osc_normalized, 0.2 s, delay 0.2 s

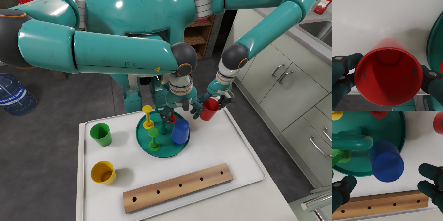R 407 44 182, 0 13 -99, 0 99 13, 74, tips 0 -46 145, 12 45 147, -12 45 146. L 344 202 112, 0 -6 -100, -1 -100 6, 58, tips 0 40 145, 12 -36 147, -12 -35 147. Base. Camera 683 -112 628, -57 20 -80, 28 96 4

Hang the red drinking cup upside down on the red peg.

[-0.002, -0.050, 0.073, 0.217, 0.003, -0.001, -0.19, 0.000, 0.000, 0.000, 0.000, 0.000, 0.000, 0.000, 0.000, 0.000, 0.035, -0.057, 0.108, -0.212, -0.006, 0.000, 0.31, 0.000, 0.000, 0.000, 0.000, 0.000, 0.000, 0.000, 0.000, 0.000, 0.000, 0.000, 0.000]
